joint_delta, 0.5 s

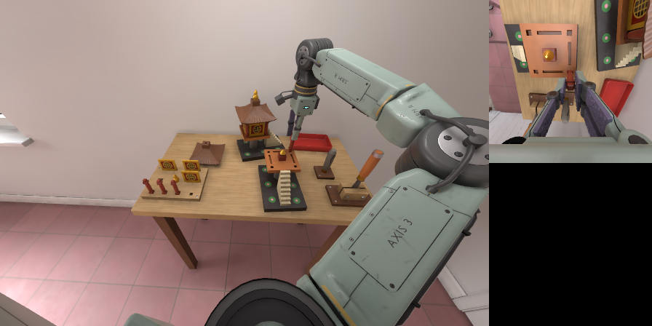R joints 40 114 -86 80 -67 97 -69, 787 31 200, 2 1 -100, 93 36 2, 15. Torso joints 612. Base. Camera 234 27 547, 69 24 -68, 33 -94 0

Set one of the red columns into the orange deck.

R503494496511495492505498 B500500500
